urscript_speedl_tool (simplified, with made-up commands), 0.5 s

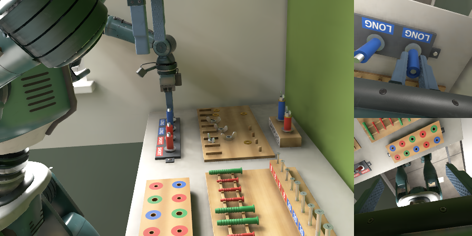R -50 104 650, 0 100 0, -18 0 -98, 110. L -54 423 1211, 0 100 0, -1 0 100, 19. Base. Camera 1333, -3 36 93, 100 7 0

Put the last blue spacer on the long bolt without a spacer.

right: speedl(in_tool([0.000, 0.000, 0.000, 0.00, 0.00, 0.00]), a=5)
right: rq_move(0)
left: speedl(in_tool([0.000, 0.000, 0.019, 0.00, 0.00, 0.00]), a=5)
left: rq_move(255)
set_base([0.000, 0.000, 0.000])
